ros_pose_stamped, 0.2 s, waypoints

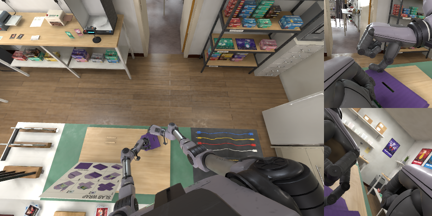R 364 44 53, 33 47 -82, 48 66 58, 6, tips 16 20 108, 22 42 64, 5 40 64, -11 38 59, -27 36 54. L 261 77 41, -26 -62 -74, -90 42 -4, 0, tips 19 -31 124, 22 -42 64, 5 -40 63, -13 -74 121, -27 -36 54. Base. Camera 210 -20 1026, 31 -12 -94, -36 -93 0
right_pose: {position: {x: 0.3644, y: 0.0443, z: 0.0530}, orientation: {x: 0.291, y: 0.907, z: 0.288, w: 0.092}}
right_gripper: {position: 0.0062}
right_thumb: {thumb_x: 0.0159, thumb_y: 0.0199, thumb_z: 0.1079}
right_index: {index_x: 0.0217, index_y: 0.0420, index_z: 0.0638}
right_middle: {middle_x: 0.0050, middle_y: 0.0403, middle_z: 0.0637}
right_ring: {ring_x: -0.0113, ring_y: 0.0378, ring_z: 0.0585}
right_little: {little_x: -0.0269, little_y: 0.0364, little_z: 0.0542}
left_pose: {position: {x: 0.2610, y: 0.0768, z: 0.0412}, orientation: {x: 0.495, y: -0.792, z: 0.208, w: 0.292}}
left_gripper: {position: 0.0000}
left_thumb: {thumb_x: 0.0192, thumb_y: -0.0315, thumb_z: 0.1245}
left_index: {index_x: 0.0216, index_y: -0.0417, index_z: 0.0639}
left_middle: {middle_x: 0.0050, middle_y: -0.0400, middle_z: 0.0634}
left_ring: {ring_x: -0.0132, ring_y: -0.0742, ring_z: 0.1207}
left_little: {little_x: -0.0269, little_y: -0.0364, little_z: 0.0544}
base: {forward: 0.0000, left: 0.0000, turn_left: 0.000}

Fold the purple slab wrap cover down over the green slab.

right_pose: {position: {x: 0.3619, y: 0.0459, z: 0.0532}, orientation: {x: 0.286, y: 0.904, z: 0.303, w: 0.095}}
right_gripper: {position: 0.0080}
right_thumb: {thumb_x: 0.0149, thumb_y: 0.0178, thumb_z: 0.1079}
right_index: {index_x: 0.0217, index_y: 0.0420, index_z: 0.0640}
right_middle: {middle_x: 0.0050, middle_y: 0.0403, middle_z: 0.0634}
right_ring: {ring_x: -0.0108, ring_y: 0.0372, ring_z: 0.0590}
right_little: {little_x: -0.0271, little_y: 0.0359, little_z: 0.0545}
left_pose: {position: {x: 0.2614, y: 0.0857, z: 0.0448}, orientation: {x: 0.501, y: -0.794, z: 0.200, w: 0.278}}
left_thumb: {thumb_x: 0.0191, thumb_y: -0.0314, thumb_z: 0.1245}
left_index: {index_x: 0.0212, index_y: -0.0418, index_z: 0.0641}
left_middle: {middle_x: 0.0050, middle_y: -0.0399, middle_z: 0.0634}
left_ring: {ring_x: -0.0135, ring_y: -0.0747, ring_z: 0.1208}
left_little: {little_x: -0.0272, little_y: -0.0364, little_z: 0.0543}
base: {forward: 0.0000, left: 0.0001, turn_left: 0.000}
